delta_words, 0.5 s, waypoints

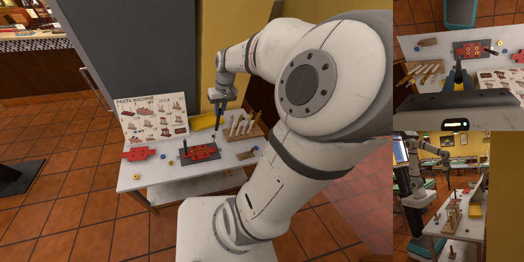R 105 395 465, 0 100 0, -98 0 -21, 17. Base. Camera 721, 0 75 66, 100 0 0

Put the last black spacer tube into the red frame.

R left 2 down 125 near 2 tipaway 0 close 7 B500500500
